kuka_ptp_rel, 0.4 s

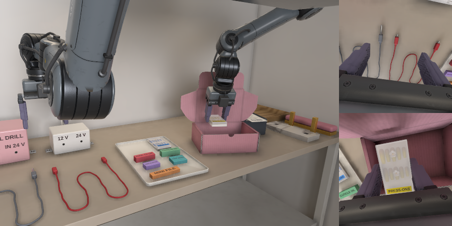R joints 74 48 -112 108 -57 -40 -10, 439 -271 118, 32 -14 -94, -42 -91 0, 55. L joints 21 5 -3 83 25 -105 155, 542 295 155, 0 0 -100, -4 -100 0, 94. Torso joints 705. Base. Camera -241 382 380, 81 -53 -26, -54 -84 3

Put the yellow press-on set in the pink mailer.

R: PTP_REL {A1 -5.34, A2 -3.47, A3 -2.48, A4 -9.75, A5 10.74, A6 0.51, A7 -7.92}
R: GRIP(52.5)
L: PTP_REL {A1 0.00, A2 -0.06, A3 0.03, A4 -0.12, A5 0.00, A6 0.14, A7 -0.01}
SET_torso({t1 0.8})
